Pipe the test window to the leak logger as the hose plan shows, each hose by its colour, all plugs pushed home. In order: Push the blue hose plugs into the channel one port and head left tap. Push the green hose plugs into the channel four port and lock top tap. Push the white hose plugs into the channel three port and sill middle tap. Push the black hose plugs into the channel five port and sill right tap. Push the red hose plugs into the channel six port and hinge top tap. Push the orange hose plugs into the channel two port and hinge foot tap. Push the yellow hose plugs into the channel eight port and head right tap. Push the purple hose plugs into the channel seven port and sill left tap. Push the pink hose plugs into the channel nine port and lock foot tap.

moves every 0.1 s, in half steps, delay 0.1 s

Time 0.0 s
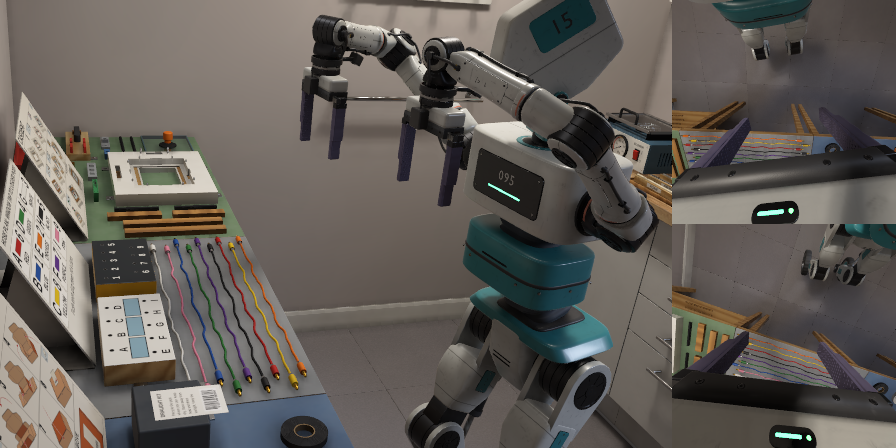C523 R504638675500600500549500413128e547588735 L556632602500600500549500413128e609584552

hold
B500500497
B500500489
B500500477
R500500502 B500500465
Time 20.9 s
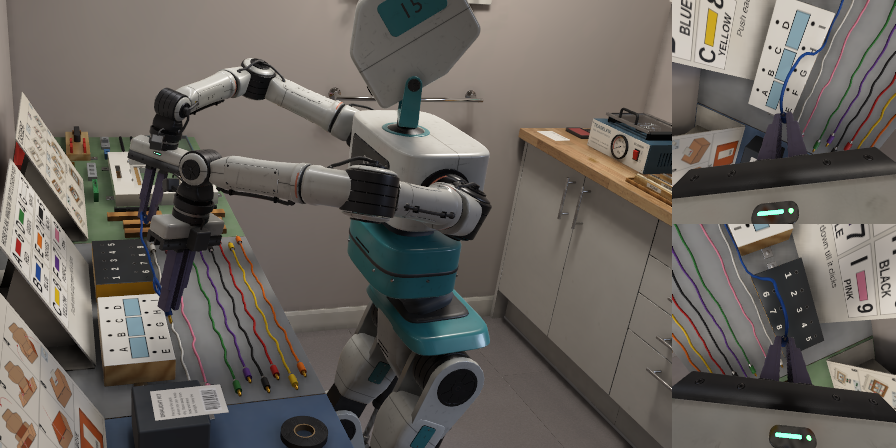C523 R410680648480598493404481521011e462611718 L440680554479598493565519574010e524609532

R473510420464514507500 L433514518524484526500
R472518430464516505500 L441520515525484528500
R475520438462516505500 L449522512527484528500
R479524448462516507500 L459524510526484526500
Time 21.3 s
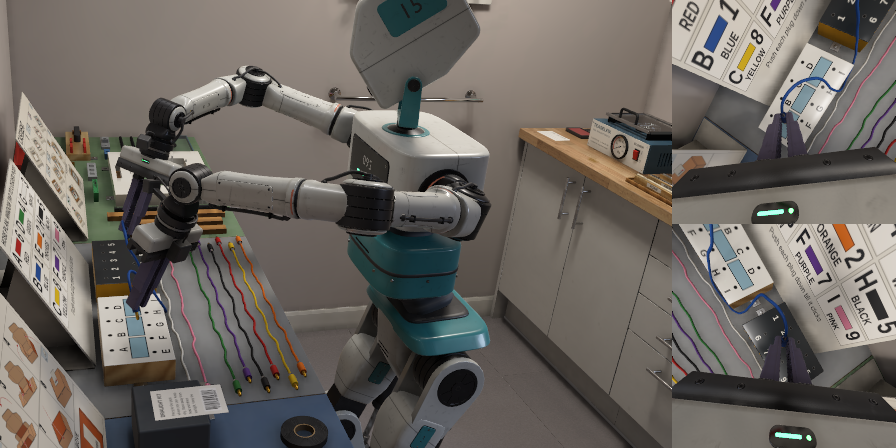C523 R404682631474592470408485537011e460616715 L425683558461592508551515584010e523615530

R480526458464516507500 L467524511524484526500
R483526465464516505500 L473524508524484526500
R486524473466514505500 L478524506524486524500
R490524479472510504500 L482520506520490520500
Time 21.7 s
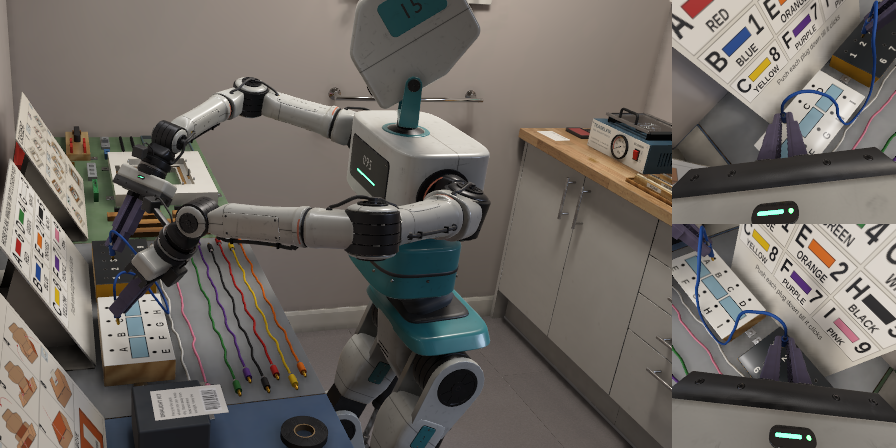C523 R399688621465580451414494551011e459624719 L417688560442580518538507592010e527623525

R491522485482508504500 L486518505513492513500
R493514491492504501500 L492512503506496505500
R498504496 L496504500502498502500
R500498500500500500500
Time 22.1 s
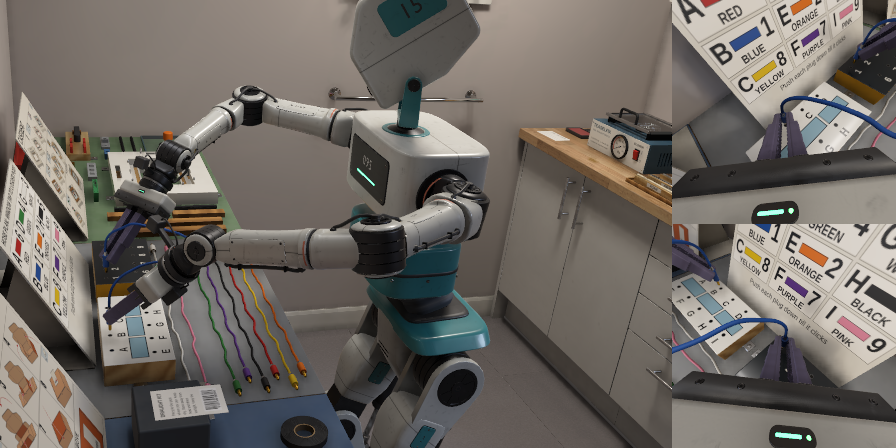C523 R397692617460571442418500557011e459629721 L414692561433571523532500595010e529628523

hold
hold
hold
hold
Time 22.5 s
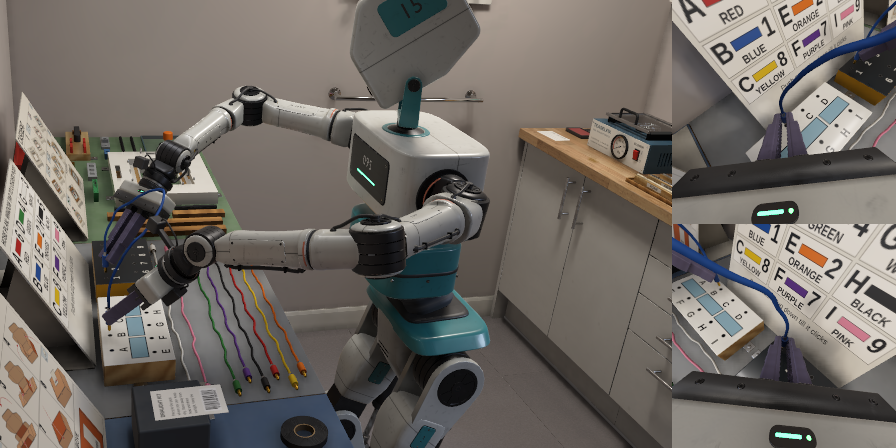C523 R397692617460571442418500557011e459629721 L414692561433571522532500595010e529628523

R500500500
hold
R502504500 L502502500
R502508498 L502508500
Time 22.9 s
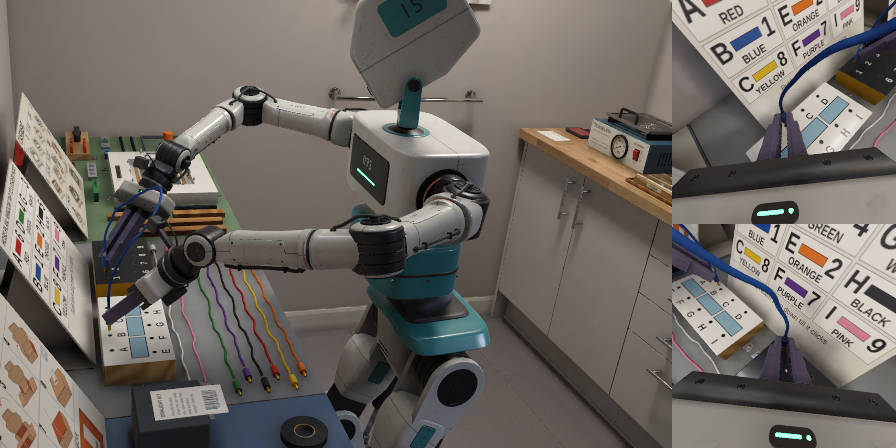C523 R397692617460571442418500557011e459629721 L414692561433571522532500595010e529628523

R502516498500502502500 L502514500
R502520500 L500518500500502500500
R502524500500500500500 L502524500500502498500
R502528502502500498500 L502528498500500496500
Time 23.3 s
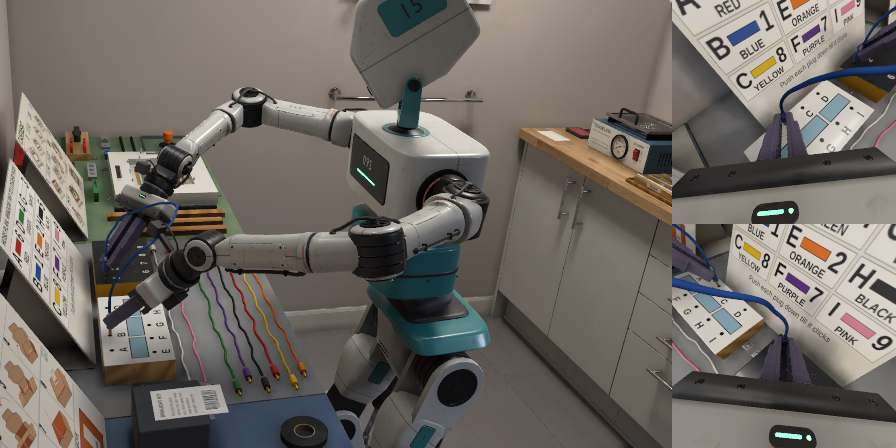C523 R398695617459571442418499557011e459630721 L414695561433571523532500595010e529629523

R502526504504500496500e497500490 L504528498498500496500
R502530504506500495500 L504532498497500494500
R502526504506500495500 L504530498
hold
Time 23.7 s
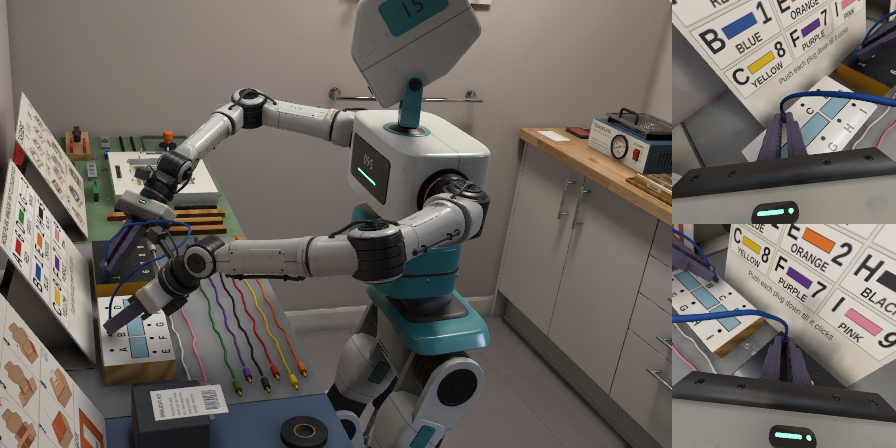C523 R398698617459571442418499557011e459630720 L414697561433571523533500594010e528630523

hold
hold
hold
hold
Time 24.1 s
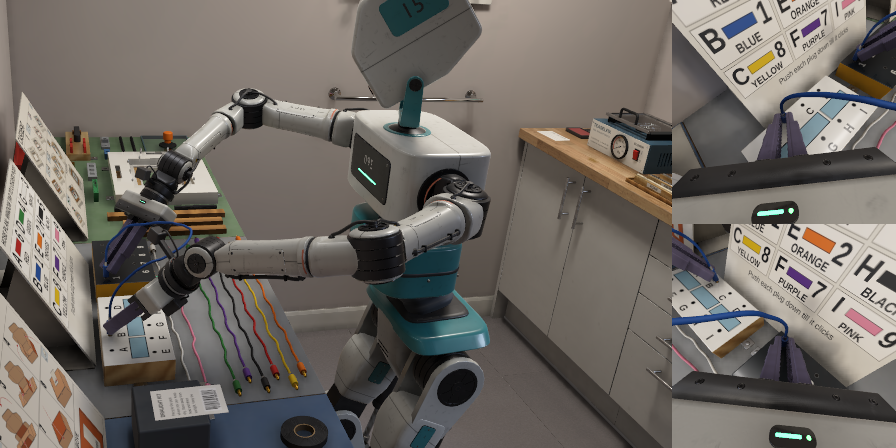C523 R398698617459570442418499557011e459630720 L414697561433571523533501595010e528631523

hold
hold
R503538506507500493500 L506538497497500490500
R505552506 L508552497
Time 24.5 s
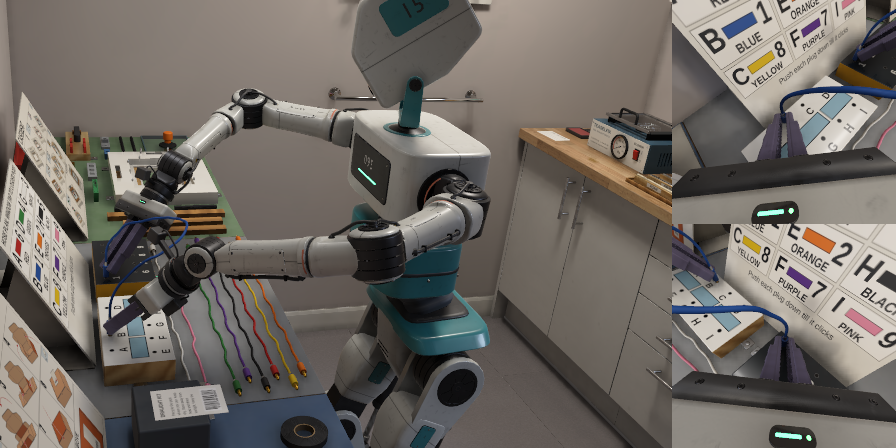C523 R398698617459570442418499557011e459630720 L414697561433571523533501595010e528631523

R505564508511500491500 L510564495497500486500
R507568509513500489500 L512572495496500482500
R507570509 L512576495
R507572511 L510570495
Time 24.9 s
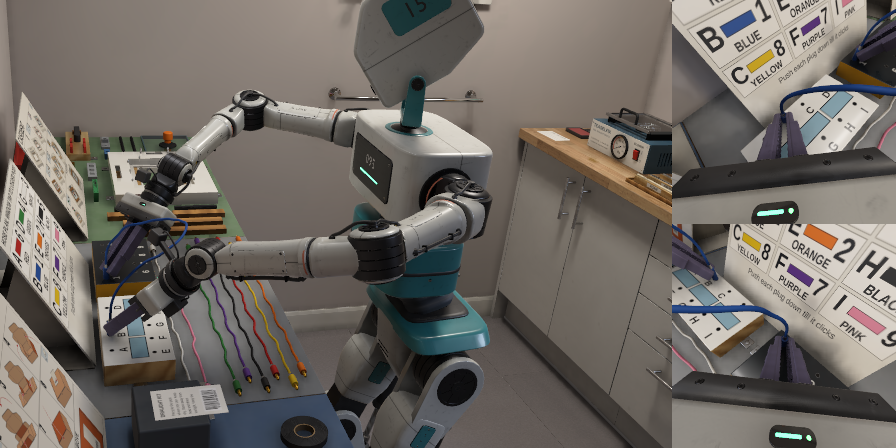C523 R398699617459570442418499557011e459632719 L415699561433571522533501595010e528632524

L512570495496500482500
R507572509515500487500
hold
hold
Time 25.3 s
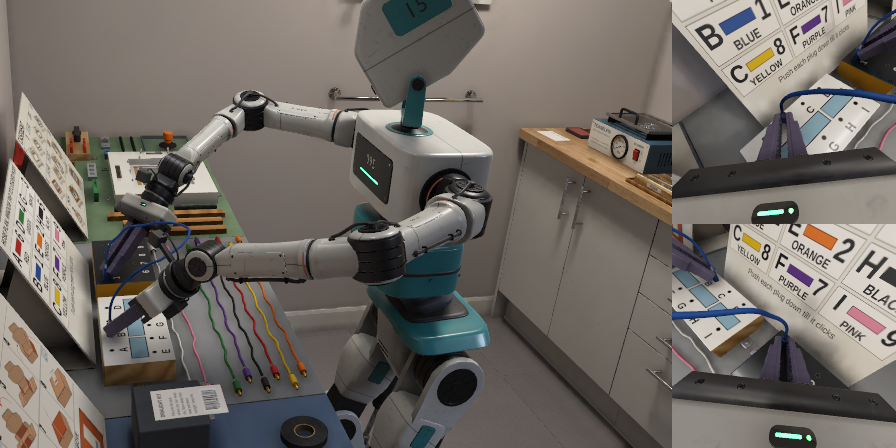C523 R398699617459570442418499557011e459632719 L414699561433570522533501595010e528632523

R505550508511500491500 L508548497497500486500e493498507
R503530506507500493500 L506530497499500490500e498492502
R502518504504500496500 L504516498499500494500
R500508502502500498500 L502506498500500496500
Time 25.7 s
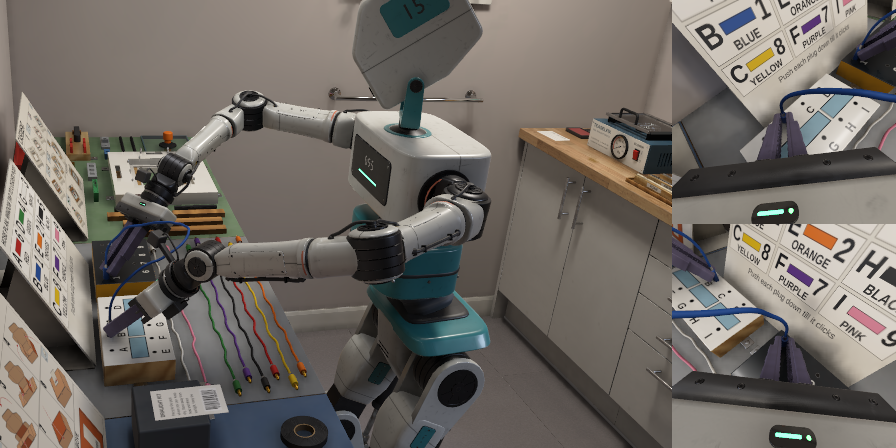C523 R398699617459570442418499557011e459632720 L414699561433570523533501595010e528631523

R500502500 L502500498500500498500
R500498500500500500500 L500496500
R500496500 L500496500500500500500
hold
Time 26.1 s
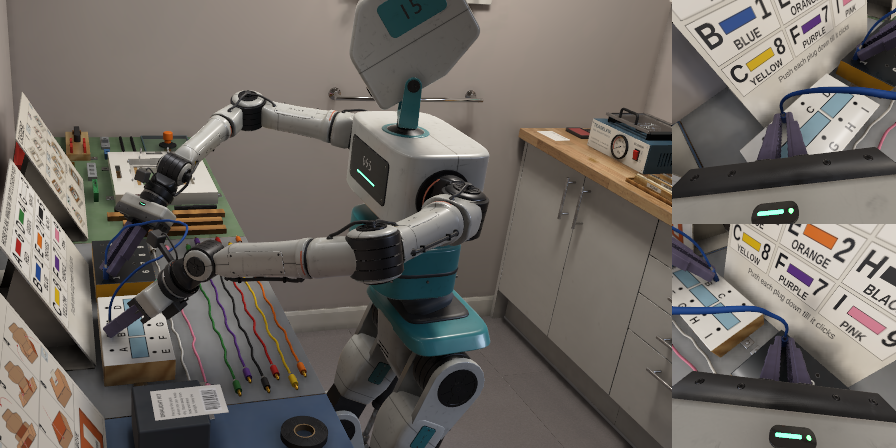C523 R398699617459570442418499557011e459631720 L414699561433571523533500594010e528630523

hold
R500496500500500500510 L500494500500500502510
R500496500500500500509
hold
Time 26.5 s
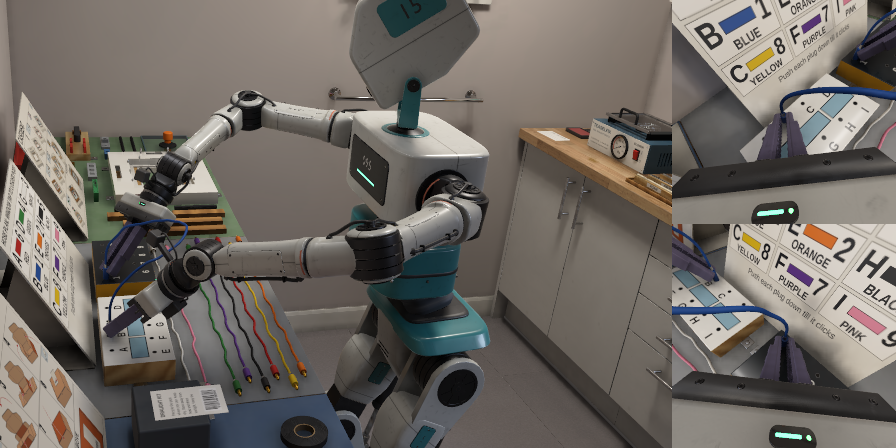C523 R398699617460571442418500557011e459631720 L414699561434571523533500594010e528630523

hold
hold
hold
R503500506502500500500 L506502497500500498500
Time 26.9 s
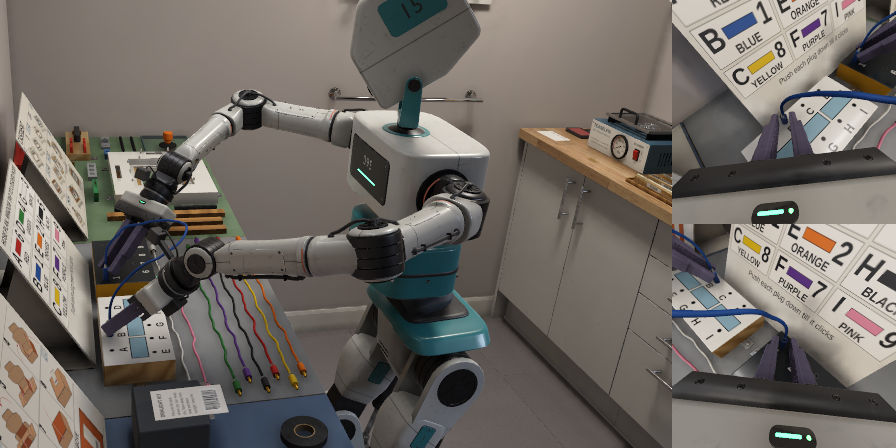C523 R398698617459570442418499557020e459631720 L414697561433570523533500594020e529630523

R509488511504498500500 L514492495498502496500
R512478517512494499500 L520482494491506491500
R514476521526490496500 L522476494482510481500
R518474523534486495500 L525472492476514476500
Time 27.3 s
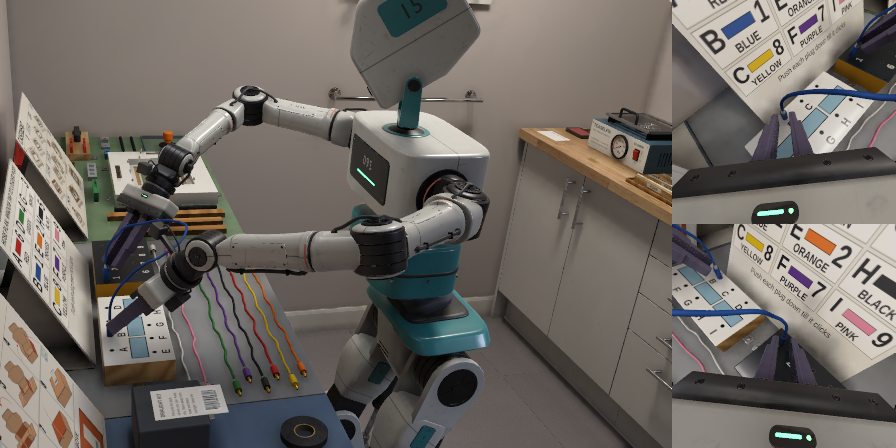C523 R399695620461575446416496554020e459629721 L418695559437575521536503593020e530628522

R522468526536482493500 L529470489474516474500
R523462534536484493500 L535466489474516474500
R527458538536484495500 L541460488474516474500
R530456546536484495500 L549458486474516474500
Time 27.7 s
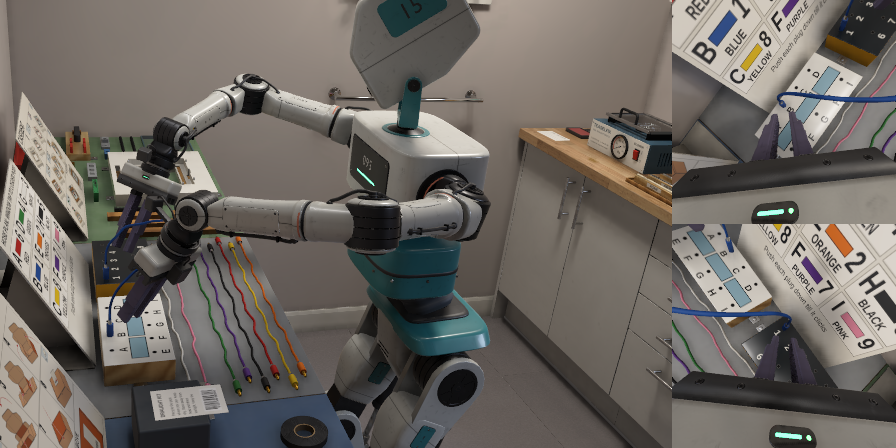C523 R404687626470588464410487542020e459620717 L424687557455589512548513587020e526620526

R535454553536484495500 L557456481476516474500
R538458565536484495500e514450497 L564458478476516474500
R541464575538484495500e514458505 L572462478474516474500
R543476581538484495500e513470511 L580472477474514474500
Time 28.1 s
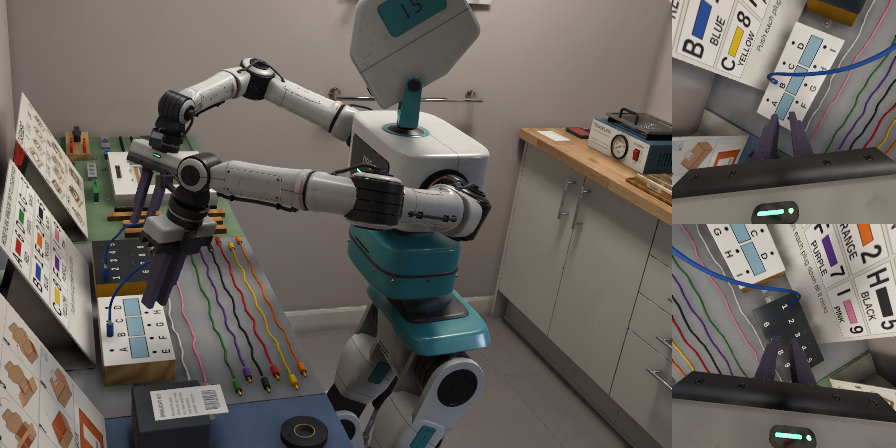C523 R412677639477596485405481525020e462610716 L438678553473596498561518577020e526611529

R544492587536486493500e514478519 L584484475474514474500
R540506591536486493500e512484521 L586502472476516474500
R538520589536484495500 L584520475476516474500
R535534581538484495500 L576536477474514474500
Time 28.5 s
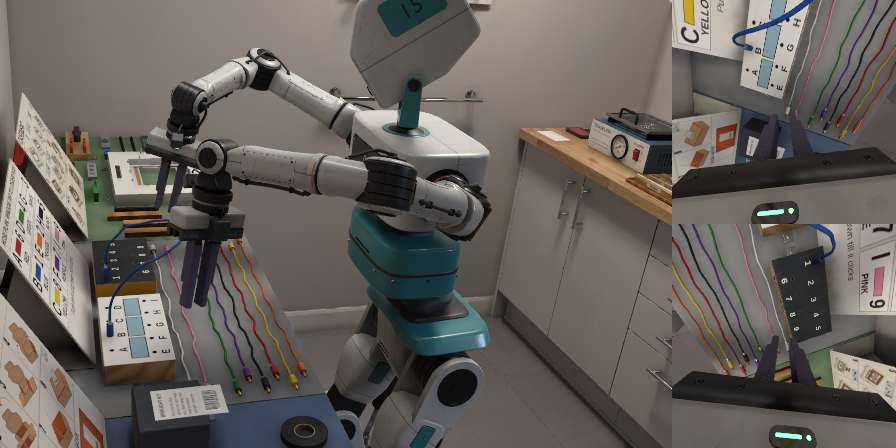C523 R421676658481598509402480508020e465605720 L456676548491598482573519565020e530604529

R530542572538486493500 L567546482473514472500e489496511
R523548562536486493500 L555550485475516472500e477500518
R519552553536484495500 L545552490476516474500
R516552541536484495500 L534552493476516474500
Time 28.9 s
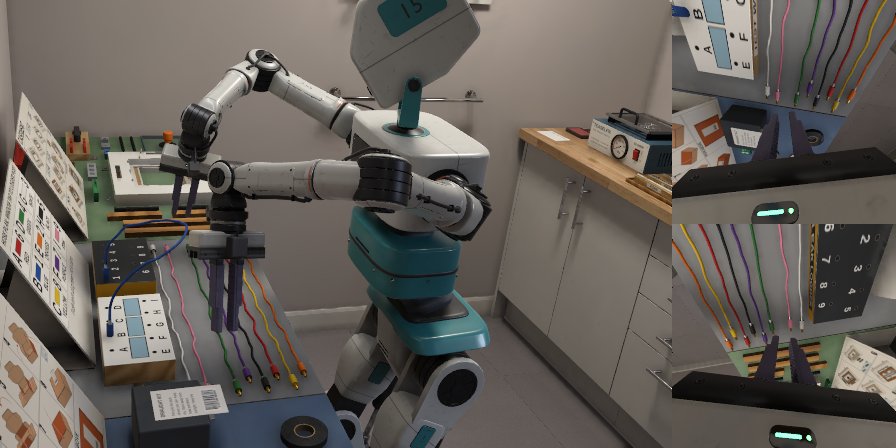C523 R427686673482593533402484492020e465606720 L470686544506593463584515552020e529604531

R513548531536484495500 L524550494474516474500
R510546521536484495500 L516546495474516476500
R507542515536484495500 L512540497476516476500
R503536510532486495500 L508536499478514478500
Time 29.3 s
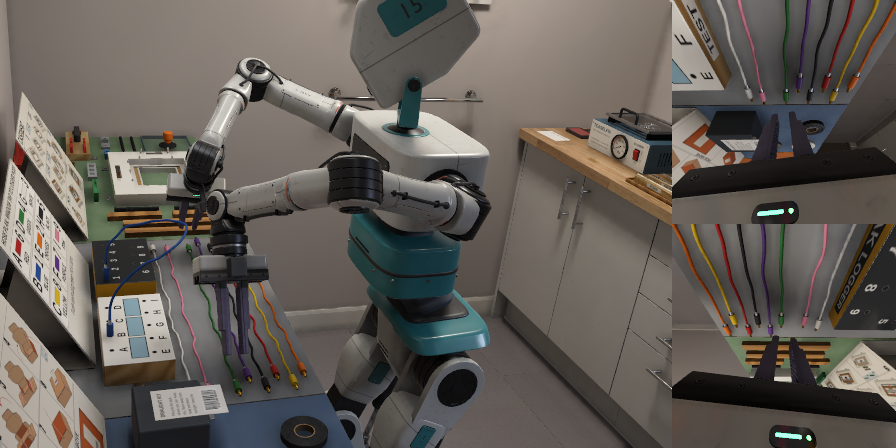C523 R430696680480581555403492476020e461610711 L475696543517581444592507539020e518608538

R502534504526488496500 L502532502480512482500
R502526502518492496500 L502522502487508487500
R500512500508496499500 L500510500
R500500500 L500502498498500498500
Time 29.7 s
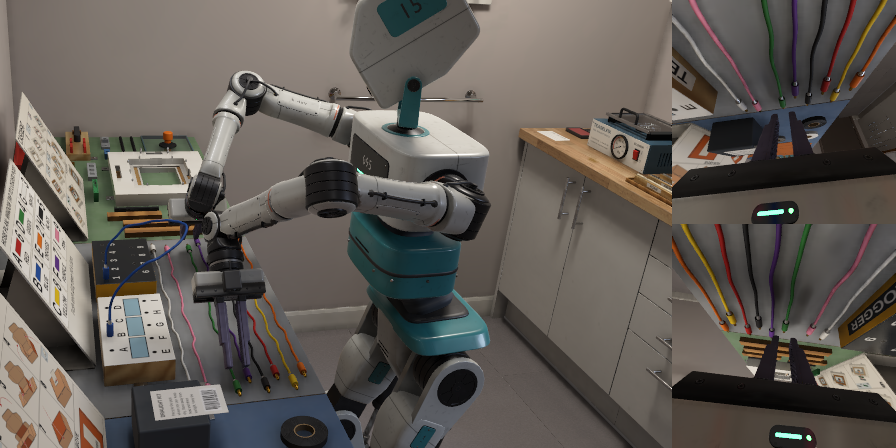C523 R430703681477571567405500468020e459615699 L476702543522571433595500532020e510614547

L500500500500500500500
R500500500
R500510500 L500510498
R500528502500502498500 L502528496
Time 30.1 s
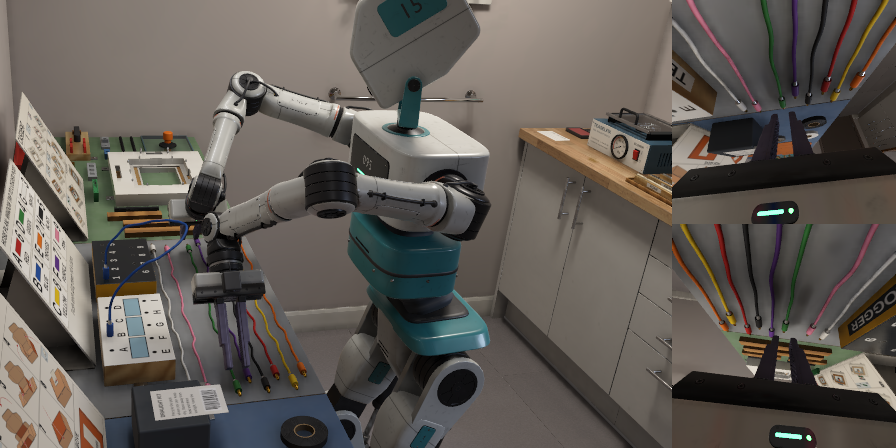C523 R430703681477571567405499468020e459615699 L476702543522571433595500532020e509614547

R500540504 L501542494500498500500
R500542502500502500500 L502544498
R500530500 L500530500
R502514500 L500514500
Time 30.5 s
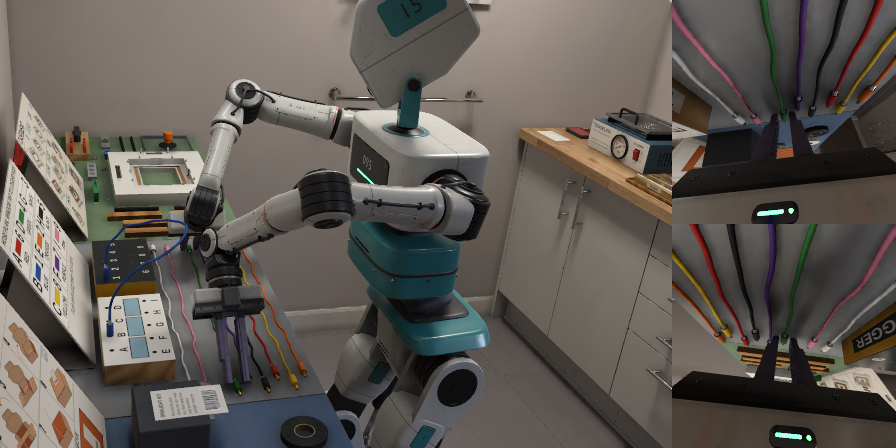C523 R430711681478571567405500469020e458620697 L476711542523571433595500533020e508619547

Re501494494
hold
R500504500500500498480 L500504500502500500480
hold
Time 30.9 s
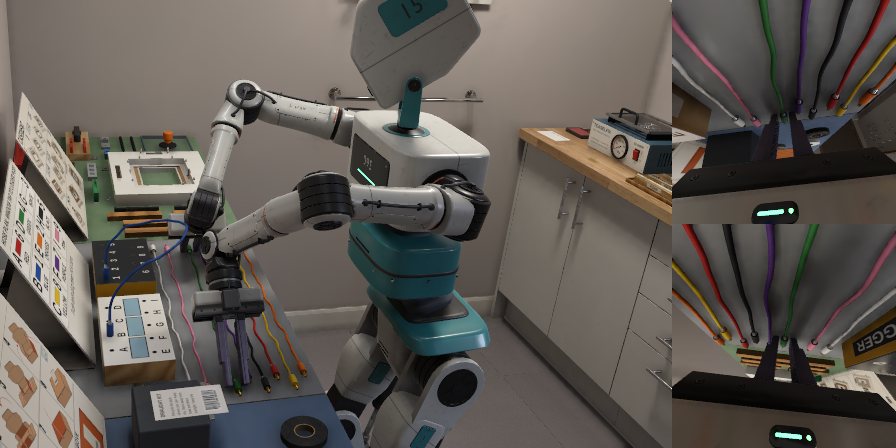C523 R430711681478571567405500469020e458620696 L476711542523571433595500532020e507620548

hold
hold
hold
hold
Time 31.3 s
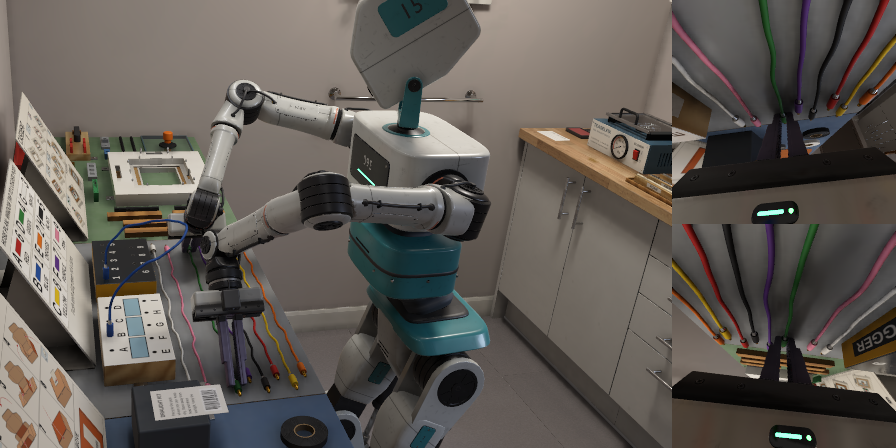C523 R430711681478571567405500469011e458620696 L476711542523571433595500532010e507620548

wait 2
R500492500494502501500 L500488500505498506500
R500480500486506501500 L498474500511494511500
R498470500476512504500 L494462503518488517500
R498466498468514505500 L493458507522486520500
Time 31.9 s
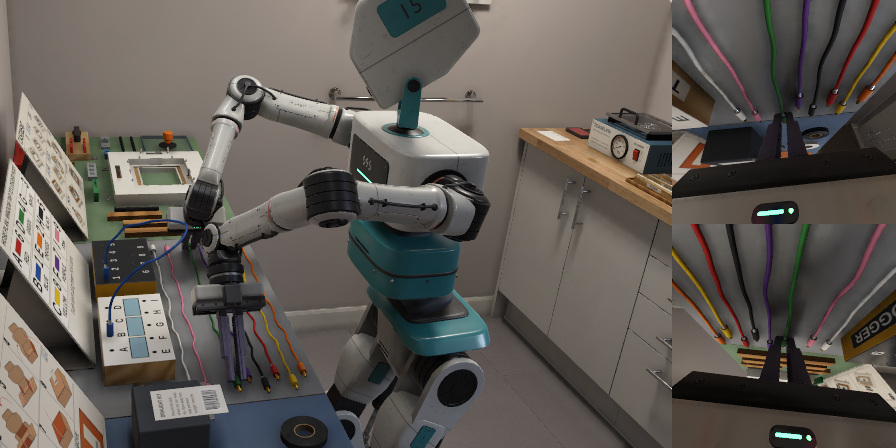C523 R430708681480575562404497472011e458618699 L476708542521576438593503535010e510617545

R496462496464516505500 L487454509524484524500e549460458
R492458495464516505500 L479450514526484526500e547462464
R485454491464516505500 L468448523526484526500
R481450488466516505500 L458448528524484524500
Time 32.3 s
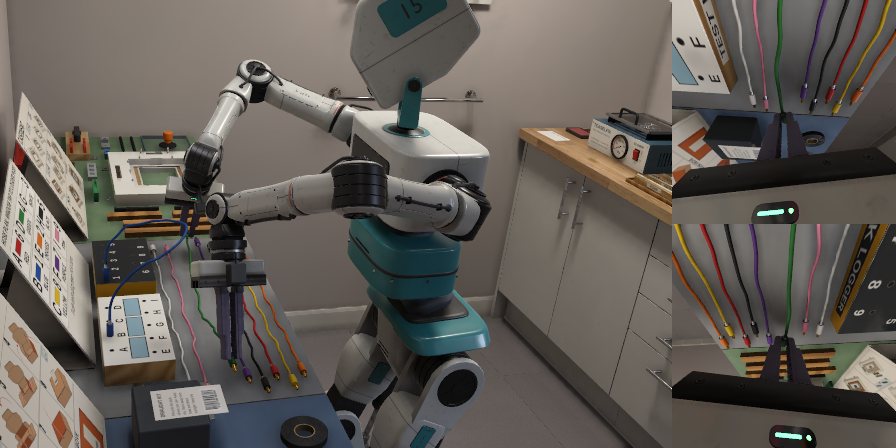C523 R429700680482589542402487486011e461612716 L472697545511589456587513548010e520609536

R472448482466516505500 L449450535524484524500
R464446477464516505500 L437452542526484526500
R455450470464516505500 L428458550526486526500
R447456464466516505500 L422466555524486524500
